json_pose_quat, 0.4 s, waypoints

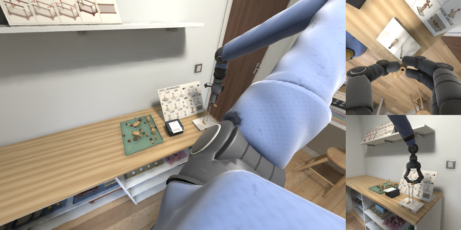R 258 -872 209, -1 -1 -100, 16 -99 0, 6, tips 0 -18 159, 15 6 159, -15 16 160. Base. Head -56 40. Camera 98 -81 723, 43 -63 -64, -83 -56 0
{"arm": {"position": [0.258, -0.872, 0.209], "rotation": [0.003, 0.997, 0.079, -0.005], "gripper": 0.006, "thumb": [0.000, -0.018, 0.159], "index": [0.015, 0.006, 0.159], "middle": [-0.015, 0.016, 0.160]}, "base": [0.000, 0.000, 0.000], "head": [-0.981, 0.695]}

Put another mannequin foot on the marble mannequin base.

{"arm": {"position": [0.275, -0.863, 0.198], "rotation": [-0.013, 0.996, 0.084, -0.001], "gripper": 0.000, "thumb": [0.000, -0.015, 0.158], "middle": [-0.015, 0.012, 0.158]}, "head": [-0.978, 0.695]}
